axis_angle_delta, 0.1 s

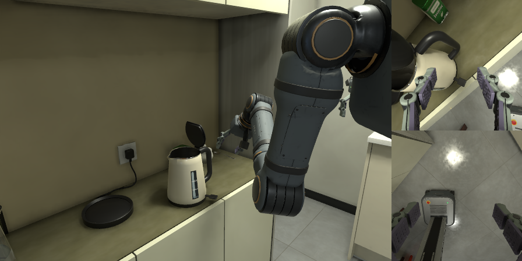R 641 -216 291, 0 0 -100, 0 -100 0, 106. L 502 321 219, 50 36 -79, 9 -93 -36, 64. Camera -388 413 562, 95 3 -30, 2 -100 -3

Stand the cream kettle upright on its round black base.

right position: 0.0 0.0 0.0; gripper: 10.6
left position: 3.2 1.8 -4.2; rotation: 0.78 -0.58 0.24 8.2
